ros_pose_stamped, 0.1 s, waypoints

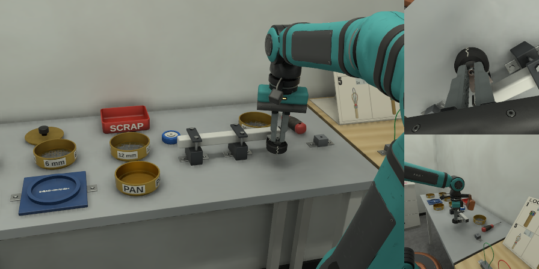R 398 54 79, -1 0 -100, 13 99 0, 9. Camera -563 258 576, 89 -2 -46, -1 -100 2
pose: {position: {x: 0.3981, y: 0.0545, z: 0.0786}, orientation: {x: -0.067, y: -0.998, z: 0.002, w: 0.002}}
gripper: {position: 0.0094}

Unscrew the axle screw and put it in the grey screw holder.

pose: {position: {x: 0.3990, y: 0.0547, z: 0.0777}, orientation: {x: 0.405, y: -0.914, z: -0.002, w: 0.003}}
gripper: {position: 0.0005}
